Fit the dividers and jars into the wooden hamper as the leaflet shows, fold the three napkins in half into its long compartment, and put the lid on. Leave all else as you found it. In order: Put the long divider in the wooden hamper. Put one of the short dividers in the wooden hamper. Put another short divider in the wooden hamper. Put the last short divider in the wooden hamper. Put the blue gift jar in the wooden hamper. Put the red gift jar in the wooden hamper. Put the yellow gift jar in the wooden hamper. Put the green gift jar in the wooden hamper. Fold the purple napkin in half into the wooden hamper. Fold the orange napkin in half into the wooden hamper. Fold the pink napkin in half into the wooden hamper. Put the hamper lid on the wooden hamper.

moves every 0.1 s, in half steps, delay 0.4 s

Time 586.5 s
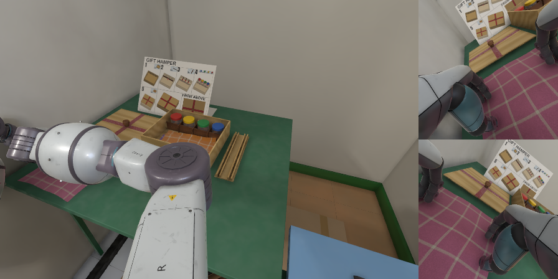C537 R395641385502600504538495592043t521526654i530590654m506590655e491576315 L349641404502600504467504406044t522474653i530410655m506409655e344654287

R501508502497500502500 L499506503497500502500
Rt500498500 L501506502497500502500
R501508502497500499500t500503500i500497500m500496500 Lt499497500i500503500m500504500
R501506502499500498500t500507500i500493500m500492500 L499504503t499493500i500507500m500508500
Rt500511500i500491500m500494500 L500504504t500490500i500510500m500507500
R503506505t500506500i500495500m500494500 L501504506t500494500i500505500m500506500
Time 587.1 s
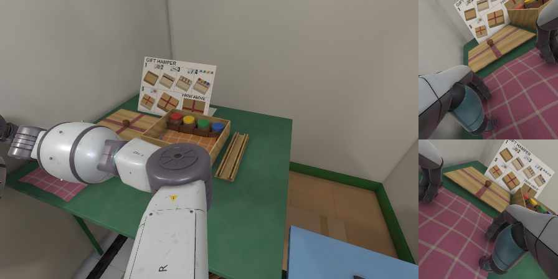C537 R395641385501600503538497592043t521526653i530590654m506590655e491576315 L349642404501600502467502406044t522474653i530410655m506409655e343653288

R503506510t500507499i500496500m500496500 L504504507t500494500i500504500m500505500
R504508511t500504499i500499500m500499500 L503504510t500495498i500503499m500502499
R503506510t501511498i500495499m500498499 L503506510t501483496i500510498m500505498
R505506509t502520495i500490497m500495498 L502504508t502476493i500515496m500508497
R505506509t503528492i500485495m501492497 L503502505
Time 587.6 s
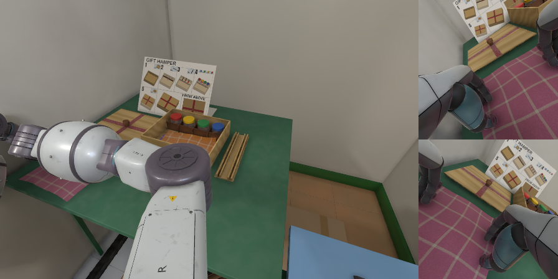C537 R395641385501600501538498593032t521530654i530582654m506583655e491576315 L349642404500600501467501405030t522468654i530419655m506417655e343652289

R504504507 L503502505t501491497i500507498
Rt500507498i500496499 L502502503t500502502i500500501m500501501
R501500502t499498501i500501501m500501501 Lt499506502i500498501m500499501
R501500502t499492503i500504502m499503502 L501500502t499507503i500498501m500499501
Rt499492503m499502502 Lt499506502i500498501m500500501
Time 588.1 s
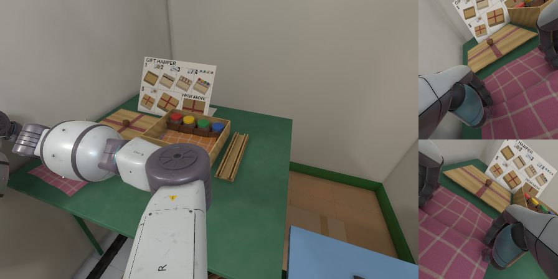C537 R395642387501600501538498592012t522543651i530573652m506577653e491576315 L350642406500600501467501406001t523449649i530430652m506426652e344652290

Rt499493503i500503502 Lt500505502i500498501m500500501
Ri500502501
Rt499496502 Lt500503501i500499501
Rt500498501i500499500m500499500 Lt500503501i500499501
Rt500505498i500494498m500496499 L500502500502500499500t500506501i500496501m500496501
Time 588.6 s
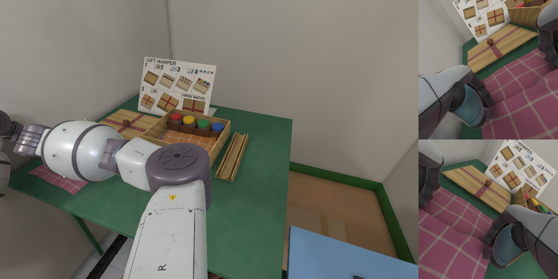C537 R396642388501600502538498592007t522546651i530572653m506575653e491576315 L350642406500600501467501406005t522453651i530430653m506427653e344652290

R500504500t501514495i499488496m501493498 L499502498t500512501i500488501m500490501
Rt502521492i499486495m501492497 L498504497502500499500t500515501i500484501m500485501
R499500503 L498504497502500499500t500515501i500487500m500488500
Ri500489496 L497504495t499513501
Rt502516494i500488496m500497500 L496504493t499511501
Rm500497499 L496504493t499510500
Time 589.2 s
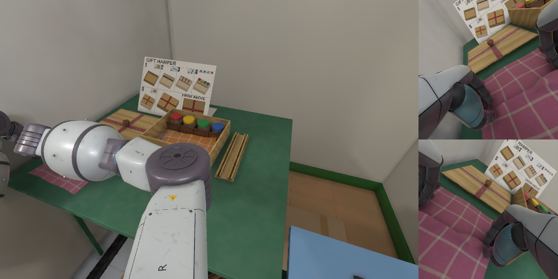C537 R396642388501600502538498592000t522549650i530568652m506571653e491576315 L350642406500600502467502406016t522459652i530424655m506423654e344652290

Rt502517493i500487495m500496499 L496504493t500509500
Rt502518493i499486495 L496504493
Ri499486495 L496504493
Rm500496499 L496504493t500504501
Rt503519493i500485495 L497504495
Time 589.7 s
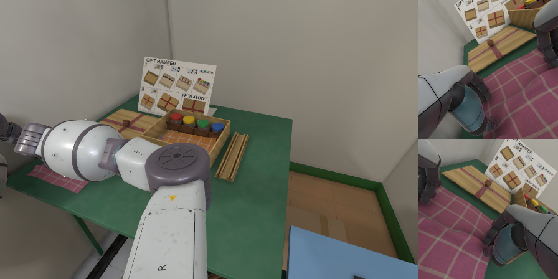C537 R396642388501600502538498592000t522552650i530568653m506566652e491576315 L350642405501600503467503406042t521474653i530411655m506411655e344653289

Ri500485494 L498504497
Ri499485494m500495498 Lt499504501
Rt503520492i499484494 Lt499503501
R500502500
L499506498t499503501
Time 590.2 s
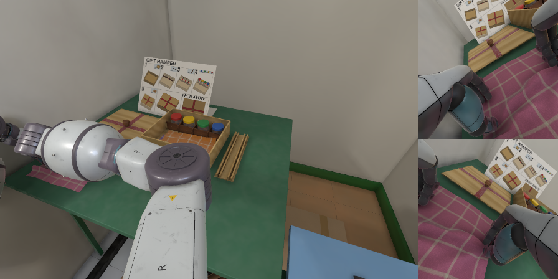C537 R396641388501600502538498592000t522552651i530567654m506565652e491576315 L349642403501600503467503406044t522475653i530411655m506411655e343653287

R500502500498500501500t503521491m501495498
Ri498484493
Lt499503500
Rm500495498
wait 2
R500500500 L498504501t499500500i500502500m500502500
